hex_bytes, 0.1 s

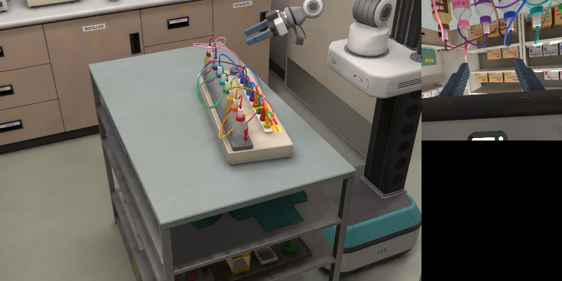R 112 671 1640, -91 42 -2, 2 0 -100, 70. Base. Camera 924, -1 55 84, 100 3 0

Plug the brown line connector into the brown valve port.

done
